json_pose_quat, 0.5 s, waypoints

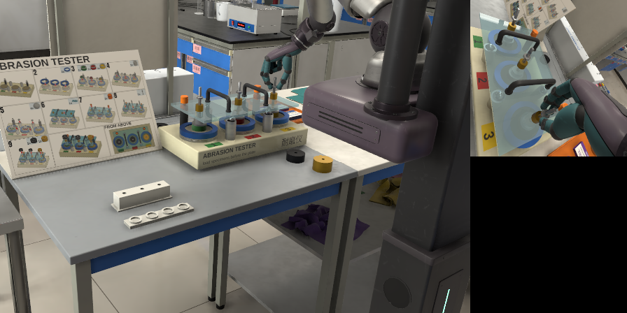R 591 -157 179, 1 3 -100, 69 73 3, 11, tips 15 34 124, 24 60 125, 5 59 125, -10 43 56, -22 42 51. Base. Camera -577 876 584, 73 -56 -39, -59 -81 6
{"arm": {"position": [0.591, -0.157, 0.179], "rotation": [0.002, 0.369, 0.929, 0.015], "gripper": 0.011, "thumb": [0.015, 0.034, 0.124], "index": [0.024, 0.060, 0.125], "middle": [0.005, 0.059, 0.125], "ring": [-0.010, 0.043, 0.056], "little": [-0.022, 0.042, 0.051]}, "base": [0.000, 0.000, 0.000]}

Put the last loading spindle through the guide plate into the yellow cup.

{"arm": {"position": [0.579, -0.156, 0.210], "rotation": [0.001, 0.365, 0.931, 0.014], "gripper": 0.066, "thumb": [0.015, 0.004, 0.124], "index": [0.024, 0.089, 0.125], "middle": [0.006, 0.089, 0.125], "ring": [-0.010, 0.042, 0.061], "little": [-0.022, 0.040, 0.055]}}
